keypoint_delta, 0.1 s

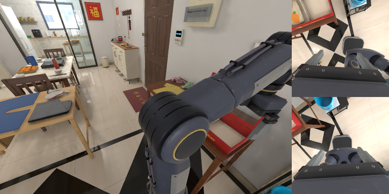R 403 253 -45, 0 100 0, 7 0 -100, 110. L 310 273 260, 0 100 0, 7 0 -100, 110. Base. Head 86 34. Camera 677, 0 56 83, 100 0 0

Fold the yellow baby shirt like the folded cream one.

R499500501501500500501500500 L499501501500499500500500500 B501514503
